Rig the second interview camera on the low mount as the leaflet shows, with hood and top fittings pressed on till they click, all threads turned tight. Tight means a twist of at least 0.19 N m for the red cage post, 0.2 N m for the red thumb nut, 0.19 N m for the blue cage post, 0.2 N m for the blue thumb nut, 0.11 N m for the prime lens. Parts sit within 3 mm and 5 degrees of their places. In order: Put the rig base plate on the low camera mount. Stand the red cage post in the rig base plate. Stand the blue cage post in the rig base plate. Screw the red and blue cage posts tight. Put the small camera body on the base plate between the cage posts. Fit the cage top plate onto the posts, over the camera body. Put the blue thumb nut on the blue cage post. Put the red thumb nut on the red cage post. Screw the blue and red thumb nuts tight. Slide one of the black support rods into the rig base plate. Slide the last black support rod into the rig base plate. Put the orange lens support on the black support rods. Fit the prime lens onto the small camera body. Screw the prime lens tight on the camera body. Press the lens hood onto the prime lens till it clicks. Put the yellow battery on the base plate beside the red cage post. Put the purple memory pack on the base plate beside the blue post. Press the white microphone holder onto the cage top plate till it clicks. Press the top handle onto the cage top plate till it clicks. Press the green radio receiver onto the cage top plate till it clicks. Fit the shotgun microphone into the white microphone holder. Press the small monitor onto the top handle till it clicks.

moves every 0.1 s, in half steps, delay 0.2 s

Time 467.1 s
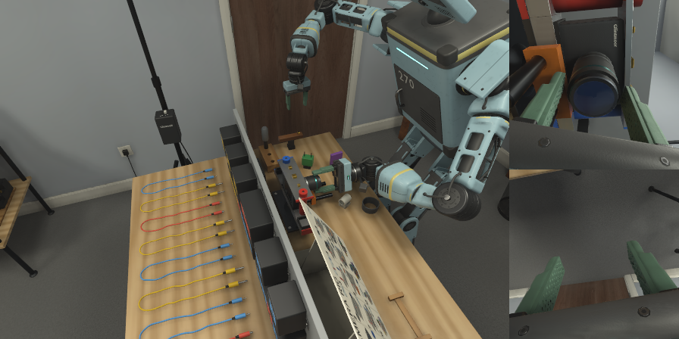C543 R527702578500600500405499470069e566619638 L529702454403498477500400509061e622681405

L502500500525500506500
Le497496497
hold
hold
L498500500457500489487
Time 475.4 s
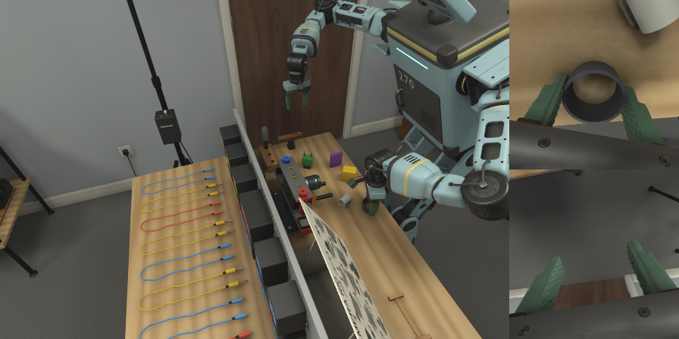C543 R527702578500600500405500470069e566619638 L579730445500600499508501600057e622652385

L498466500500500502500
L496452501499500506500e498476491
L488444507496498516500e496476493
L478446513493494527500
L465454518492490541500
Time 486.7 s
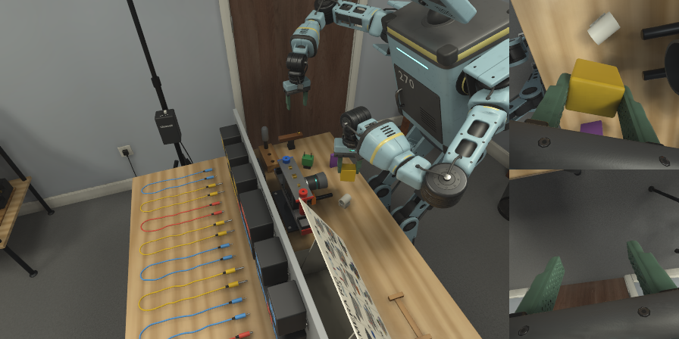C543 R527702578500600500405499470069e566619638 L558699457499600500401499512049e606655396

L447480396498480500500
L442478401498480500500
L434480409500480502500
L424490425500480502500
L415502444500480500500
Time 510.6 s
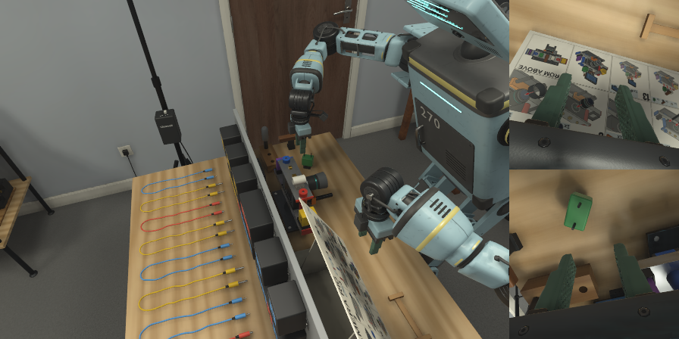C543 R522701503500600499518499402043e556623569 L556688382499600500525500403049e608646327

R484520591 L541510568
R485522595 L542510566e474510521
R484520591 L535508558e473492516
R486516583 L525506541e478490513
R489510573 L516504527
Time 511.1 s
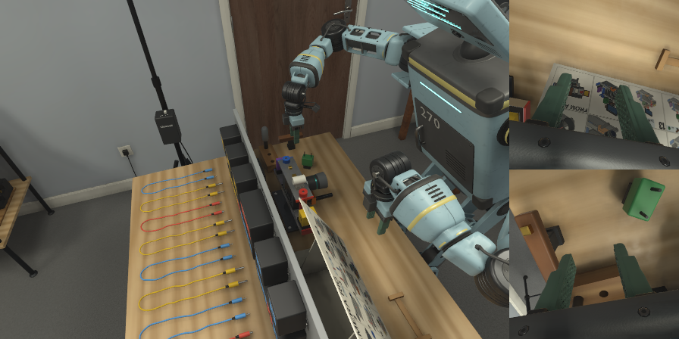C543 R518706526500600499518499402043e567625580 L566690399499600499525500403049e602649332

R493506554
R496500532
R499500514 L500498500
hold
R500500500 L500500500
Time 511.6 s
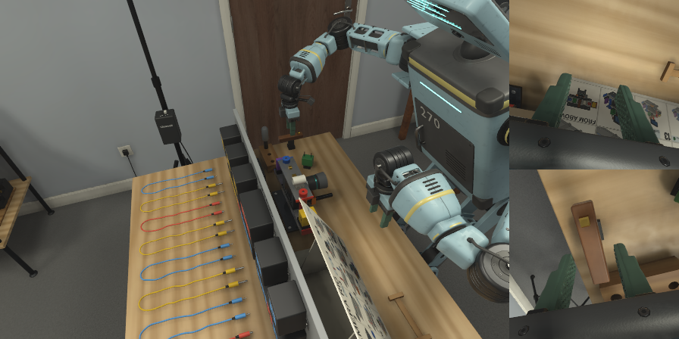C543 R516708539500600499518499402043e573626585 L568691402500600500525500403049e600648333

hold
R500502500
R500516500
R500532500
R500542500501500502500e488504491
R498542500
R498530500
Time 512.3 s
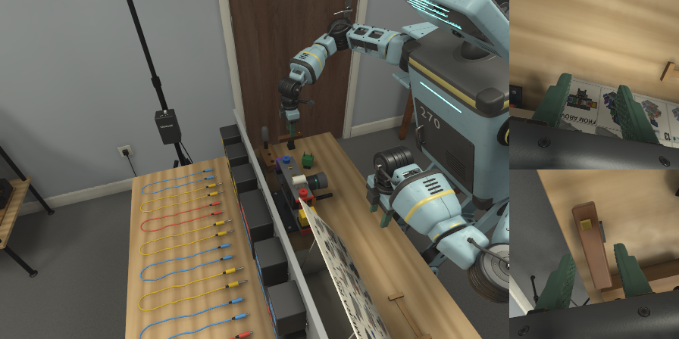C543 R516712539500600500518500402043e571627584 L568691402500600500524500403049e600649333

R500518500500500500460
R500508500500500500460
R500502500500500500460
R500500500500500500473
hold
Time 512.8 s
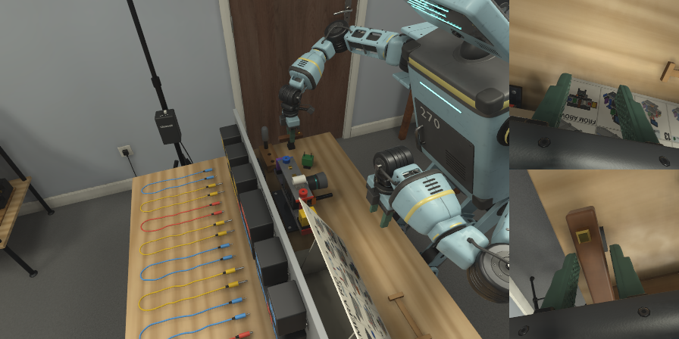C543 R516718539499600500518500402024e570628582 L568691402500600500525500403049e600649333

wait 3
R500492500
R500480498
R499462494
R502444484
R502430466
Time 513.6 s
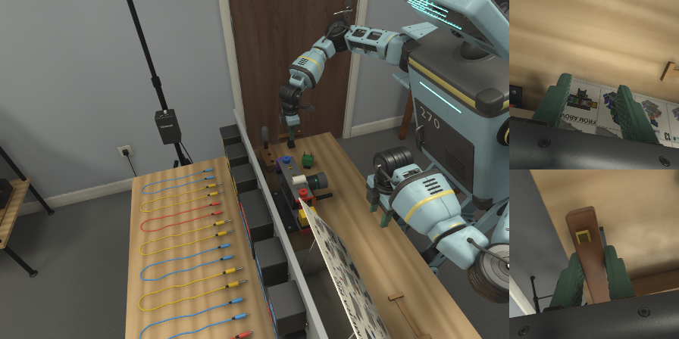C543 R516714538499600500518500402023e571627583 L568691402500600500524500403049e600649333

R503422445
R504424425
R505430411500498500500e461472466
R505436401
R504440396500498500500
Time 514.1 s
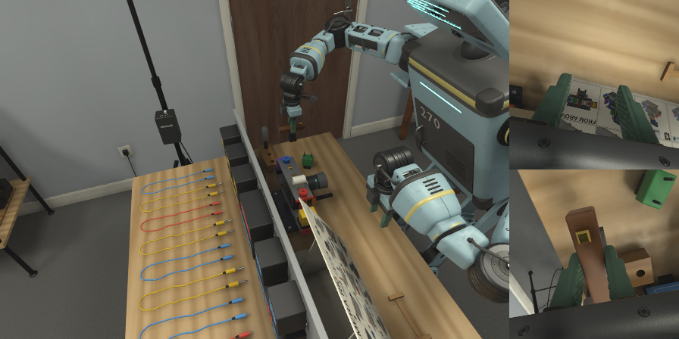C543 R517694522499600500519500402023e566621580 L568691402500600500525500403049e600649333

R505444392
R503444392498498500500e448472434
R501448391e450468426
R501450391500498500500e453468421
R499452391e456472411
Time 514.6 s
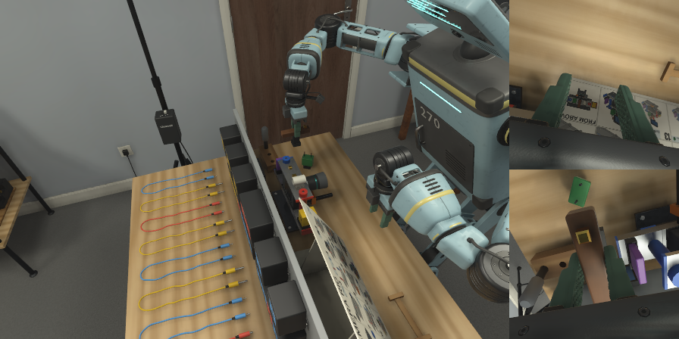C543 R519679493499600500520500402023e552614563 L568691402500600500525500403049e600649333

R496456390500498500500e460478408
R490468389e466482403
R483484391498498501500e470490400
R478502402e477500406
R476518418500498500500
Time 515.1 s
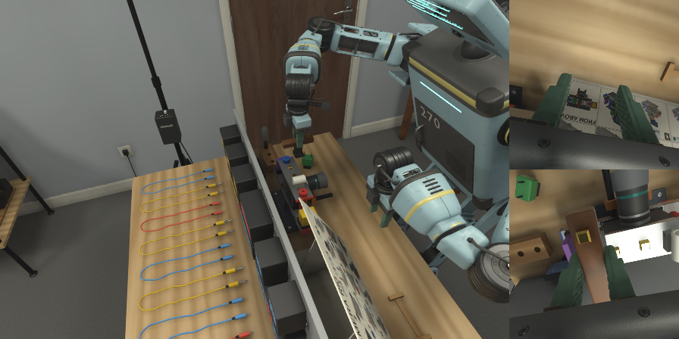C543 R517670466500600500522500402023e543608542 L568691402500600500524500403049e600648333

R481518444
R487516468
R493508486
hold
hold
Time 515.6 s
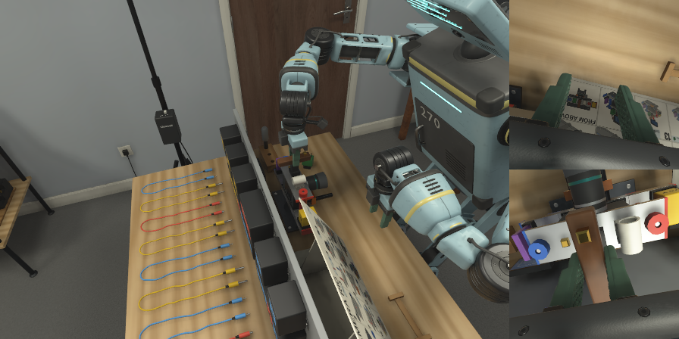C543 R513673449500600500523500403023e539611522 L568691402500600500524500403049e600648333

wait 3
R500502502
R500506502
R500510502
R500510502
R502510500
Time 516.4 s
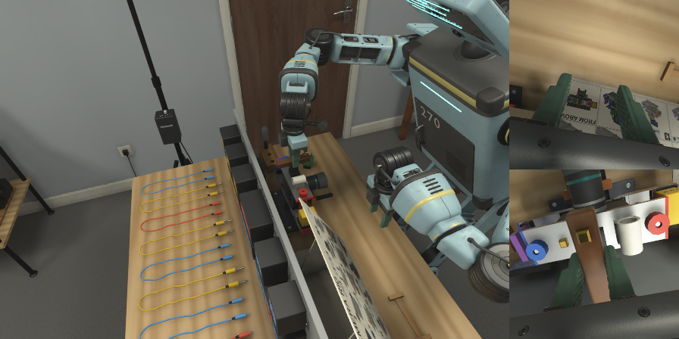C543 R513675450499600500523500403023e539611522 L568691402500600500525500403049e600648333

R502510500
R500510500
R500510500500498500500
R500510500
R500510500
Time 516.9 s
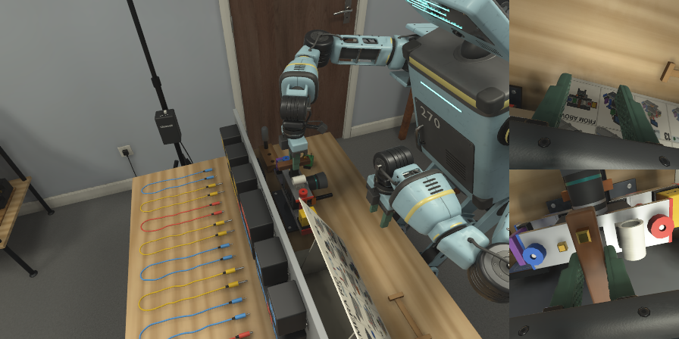C543 R513677450499600500523500403023e539612523 L568691402500600500525500403049e600648333

R500516500
R500520500
R500524502
R500528502
R500532502
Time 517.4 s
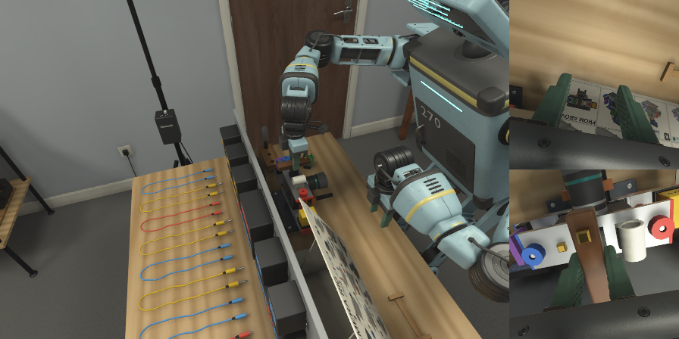C543 R513678450499600499523500403023e539613522 L568691402499600500524500403049e600648333

R500536502
R500540502
R496502499 L496502499
R498500501
hold
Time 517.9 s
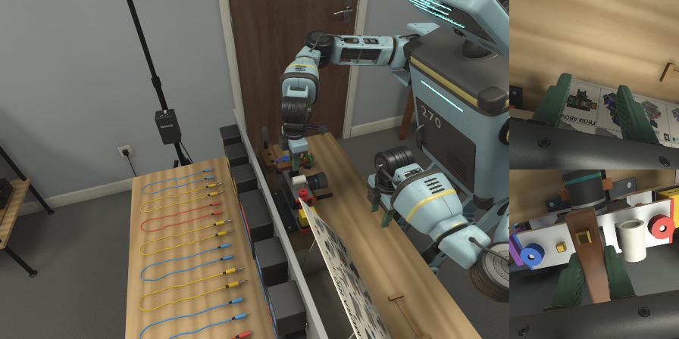C543 R513678450499600499523500403023e539613522 L569691402500600500524500403049e600649333

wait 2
R498500500
R500500500
R500498502
R500496502
hold
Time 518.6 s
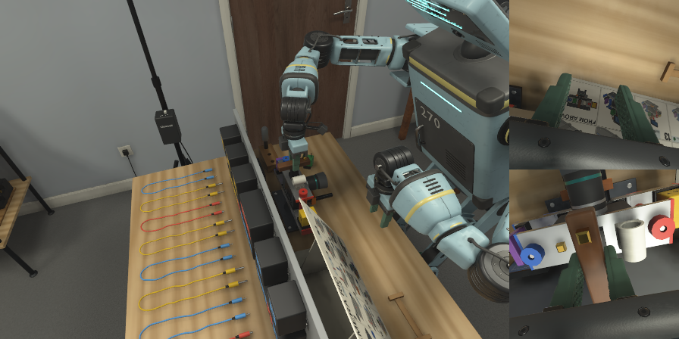C543 R513678450499600499523500403023e539613523 L568691402500600500525500403049e600648333

R500494502
hold
hold
R500500500500500500500
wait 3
R500498502500500500510
R500496502
hold
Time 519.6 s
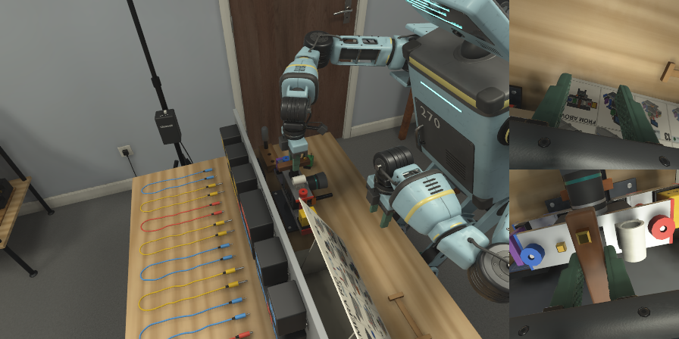C543 R513678450499600499523500403023e539613523 L568691402499600500524500403049e600648333

R502498500
R502492500
R500482500
R500466500
R501452502500502500530
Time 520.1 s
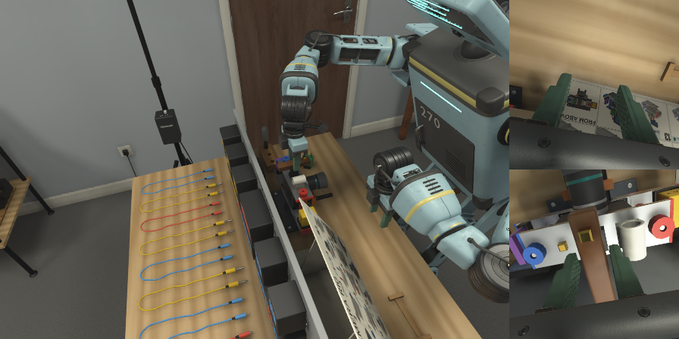C543 R513676450499600499523500403033e539612523 L568691402500600500524500403049e600648333

R503452515500512498500
R505464530500526498500
R507486555500548500500
R512512577500568500500
R517534591500582500500e520504589
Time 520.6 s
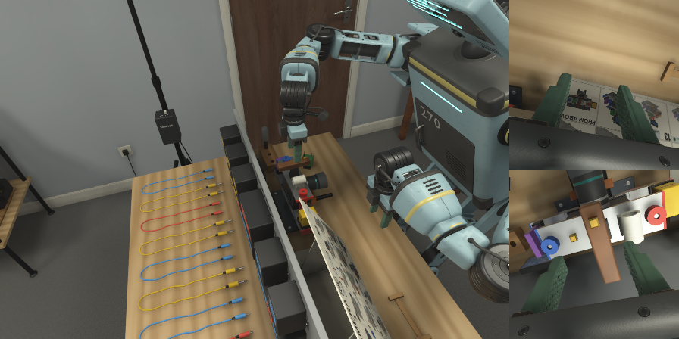C543 R514665454499600499510499400063e541607530 L568691402500600500524500403049e600648333

R522550596498590500500e525510592
R529560593498594500500e527518585
R532568588500594498500e530526581
R533572584500594498500e532530573
R532578580500594500500e533534568
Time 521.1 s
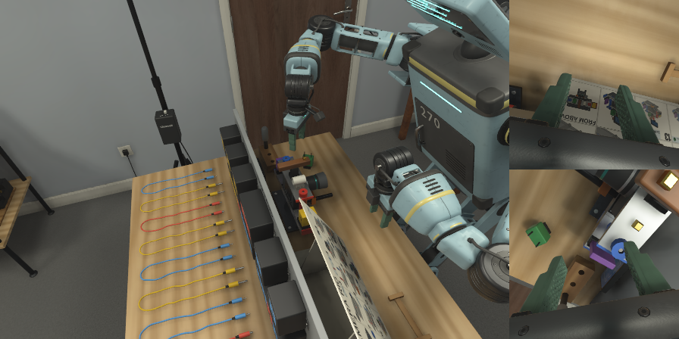C543 R518675477499600499442499419063e546609549 L568691402500600500524500403049e600648333

R532582573498596500500e535536562
R531584569498594500500e534538555
R527578560500584500500e529536542
R524570547500572498500e524534530
R515550530500552500500e516520520
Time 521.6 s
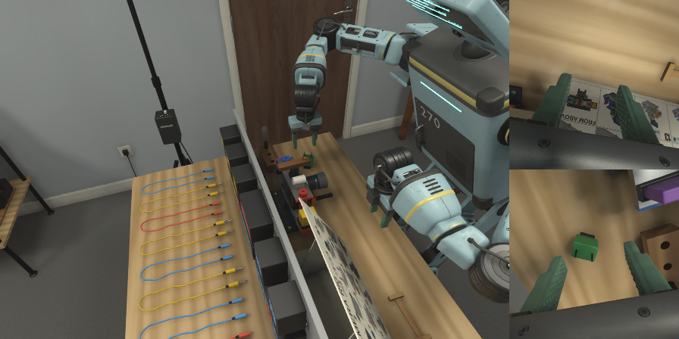C543 R528699499499600499400499501063e556621569 L568691402500600500525500403049e600649333

R508534518500532500500
R502514507500514500500
R500504502
hold
hold
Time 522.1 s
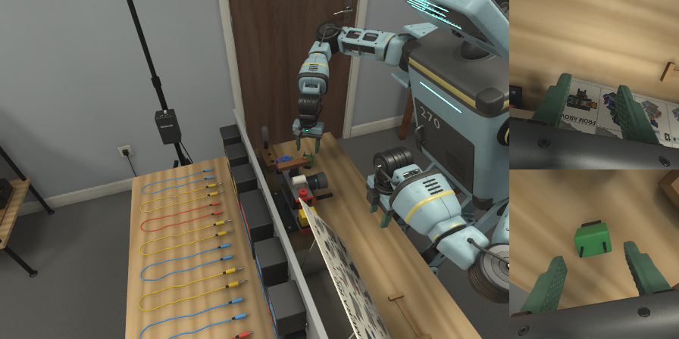C543 R530709506499600499406500535063e559624572 L568691402499600500525500403049e600649333

R500512500
R502528500
R502544499
R500550500
R502546500
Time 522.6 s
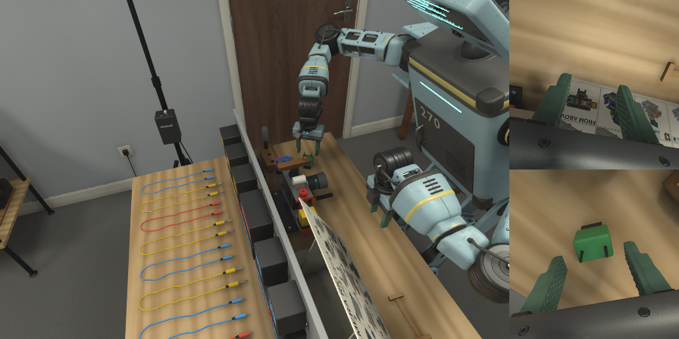C543 R531715505499600499406500535063e558627571 L568691402500600500524500403049e600649333

R500534500
R500522500500500500500
R500512500500500500460
R500506500500500500460
R500502500500502500460
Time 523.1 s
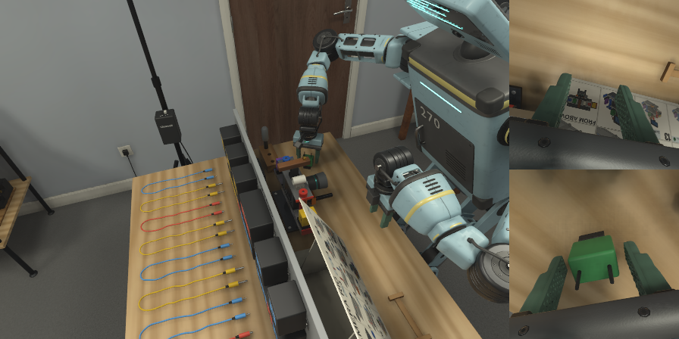C543 R531723505500600500406500535057e556631569 L568691402500600500524500403049e600649333

R500500500500502500460
R500500500500500500490
R500500500500500500490
R500500500500500500490
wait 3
R500492500
R500480500
R499462496500498500500
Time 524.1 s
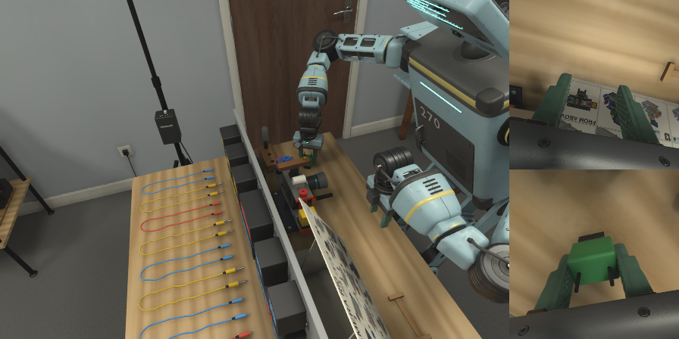C543 R531723505500600500406500535043e556631569 L568691402500600500524500403049e600649333

R500444492500496500500e501472502
R498428481500490500500e497462497
R493416468500484500500
R487412450500478498500
R480410436500474500500
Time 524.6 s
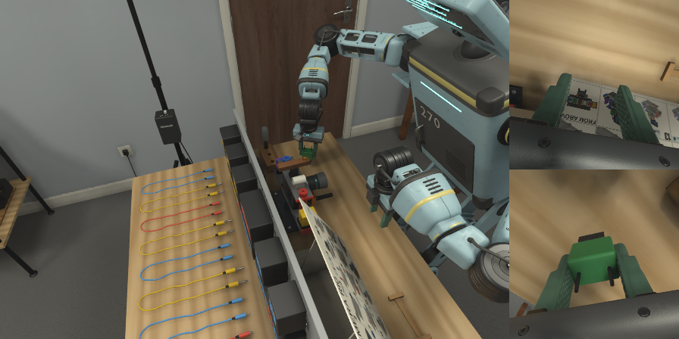C543 R530711503499600499405499532043e557625570 L568691402499600500524500403049e600648333

R477414425500472500500
R474418420500474500500
R471422417500474500500e465460430
R469430416500472500500e469460425
R463442415500472500500
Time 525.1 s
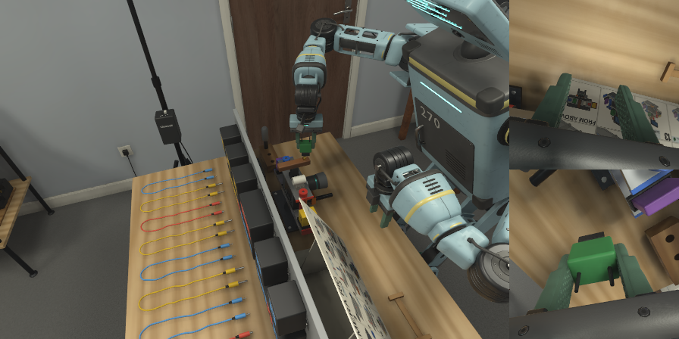C543 R525686484500600499400500507043e547613554 L568691402500600500525500403049e600649333

R458458418500474500500
R454484433500476502500
R454506452500480502500
R465518473500486500500
R478518489
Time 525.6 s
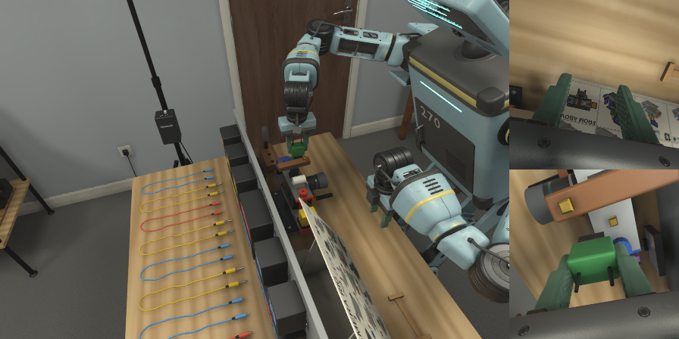C543 R514675463500600500402500482043e541610534 L568691402500600500524500403049e600648333

R488512497498498501500
hold
hold
hold
hold
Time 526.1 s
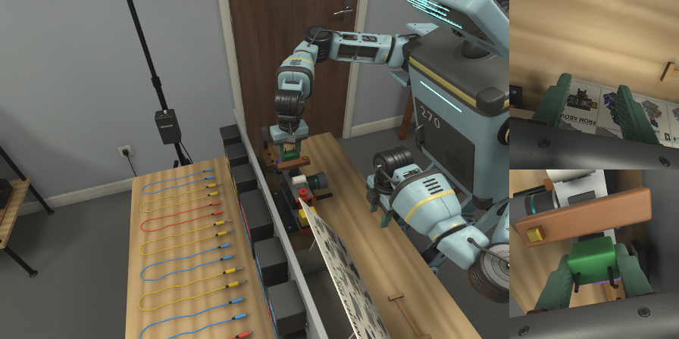C543 R510678461500600499403500477043e540612532 L568691402500600500524500403049e600648333

R500500500
R500504500
R500508500500498500500
R500510500
R500510500
R500510500
R500510500
